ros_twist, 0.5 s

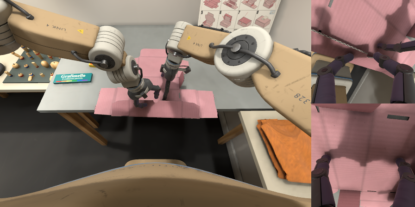R 499 -37 16, 0 19 -98, -100 -2 -1, 126, tips 0 -75 147, 0 76 146. L 389 23 62, 16 -28 -95, 49 -81 32, 39, tips 0 29 146, 0 -27 146. Base. Head 0 60. Camera 85 1 564, 50 0 -87, 0 -100 0

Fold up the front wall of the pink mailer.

right_twist: {linear: {x: 0.002, y: 0.000, z: -0.001}, angular: {x: 0.00, y: 0.00, z: 0.00}}
right_gripper: {position: 0.120}
right_thumb: {thumb_x: 0.000, thumb_y: 0.001, thumb_z: -0.002}
right_index: {index_x: 0.000, index_y: -0.005, index_z: 0.003}
left_twist: {linear: {x: -0.125, y: -0.002, z: 0.032}, angular: {x: -0.02, y: -0.01, z: -0.01}}
left_gripper: {position: 0.041}
left_thumb: {thumb_x: 0.000, thumb_y: 0.000, thumb_z: 0.000}
left_index: {index_x: 0.000, index_y: -0.003, index_z: 0.001}
cmd_vel: {linear: {x: 0.000, y: 0.000}, angular: {z: 0.000}}
head: {pan: 0.00, tilt: 0.00}
